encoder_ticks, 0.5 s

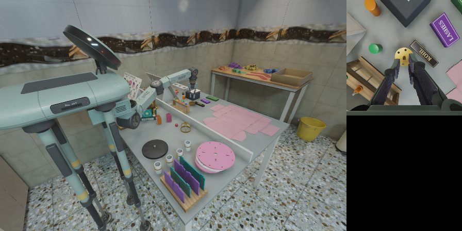R joints -32 105 92 42 87 94 -55, 923 150 105, 12 12 -99, 70 -71 0, 20. Torso joints 572. Base. Camera -2 -792 663, 51 70 -51, 79 -61 -4
1685,3239,3094,2528,3035,3119,1424,20,572,0,0,2048

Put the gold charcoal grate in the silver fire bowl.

1669,3225,3097,2559,3040,3098,1410,20,572,0,0,2048
